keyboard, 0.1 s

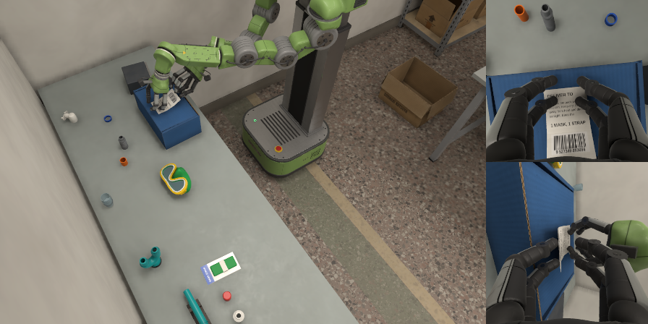R -269 1221 1145, -67 40 -63, -34 -91 -22, 24, tips 18 -20 146, 18 20 146, -18 20 146, -18 -20 146. L -361 1241 1087, -33 93 -16, -44 0 90, 28, tips 18 22 147, 18 -22 147, -18 -22 146, -18 21 147. Base. Camera 1378, 1 84 54, 100 -1 0

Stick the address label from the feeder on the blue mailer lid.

L> x1
